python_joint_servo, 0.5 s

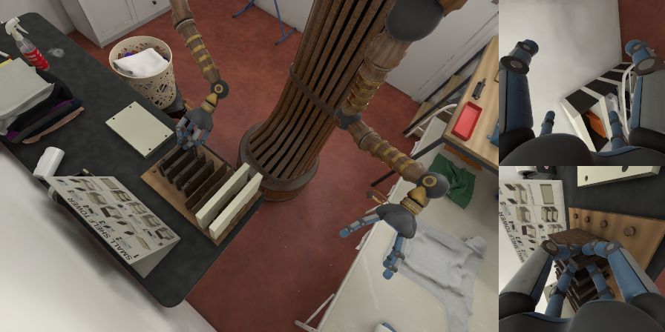R joints 43 66 -139 110 -19 -63 -25, 638 -97 848, 79 20 -57, -57 59 -58, 19, tips 0 -18 178, 17 -3 176, -3 20 178, -20 4 178. L joints 27 -8 49 123 53 -86 -21, 380 664 1000, 81 14 -57, -40 -59 -71, 195, tips 0 110 179, 110 0 179, 0 -110 179, -110 0 179. Torso joints 478. Base. Camera 823 462 1803, -34 -29 -90, -80 60 10
right.servo_j([0.758, 1.160, -2.426, 1.923, -0.339, -1.097, -0.435])
right.gripper.move(0.019)
right.move_thumb(0.000, -0.018, 0.178)
right.move_index(0.017, -0.003, 0.176)
right.move_middle(-0.003, 0.020, 0.178)
right.move_ring(-0.020, 0.004, 0.178)
left.servo_j([0.465, -0.132, 0.856, 2.140, 0.931, -1.498, -0.373])
left.gripper.move(0.195)
left.move_thumb(0.000, 0.110, 0.179)
left.move_index(0.110, 0.000, 0.179)
left.move_middle(0.000, -0.110, 0.179)
left.move_ring(-0.110, 0.000, 0.179)
torso.move(0.478)
base.move(0.000, 0.000, 0.000)

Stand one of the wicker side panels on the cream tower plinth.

right.servo_j([0.870, 1.287, -2.442, 2.014, -0.330, -1.020, -0.431])
right.gripper.move(0.004)
right.move_thumb(0.000, -0.003, 0.169)
right.move_index(0.002, 0.005, 0.167)
right.move_middle(0.002, -0.001, 0.165)
right.move_ring(0.002, -0.006, 0.165)
